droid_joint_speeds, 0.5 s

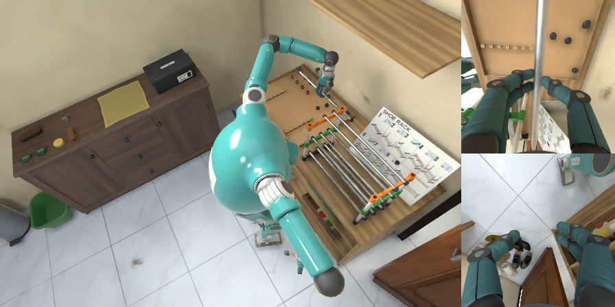R joints 51 86 -118 124 13 -34 26, 124 -393 636, -1 2 -100, 34 94 2, 59, tips 0 -39 145, 12 37 146, -12 37 146. L joints 99 90 -90 102 -78 78 51, 454 387 962, 0 0 -100, 94 33 0, 7, tips 0 12 145, 12 -12 147, -12 -12 146. Torso joints 464. Base. Camera -58 -638 2115, -4 55 -84, 98 -14 -14

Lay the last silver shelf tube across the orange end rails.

[0.00, 0.00, 0.00, 0.00, 0.00, 0.00, 0.00, 0.53, 0.000, 0.000, 0.000, 0.000, 0.000, 0.000, 0.000, 0.000, 0.000, 0.30, -0.39, 0.19, -0.17, 0.14, 0.37, 0.33, 1.00, 0.000, 0.000, 0.000, 0.000, 0.000, 0.000, 0.000, 0.000, 0.000, 0.000, 0.000, 0.000, 0.000]
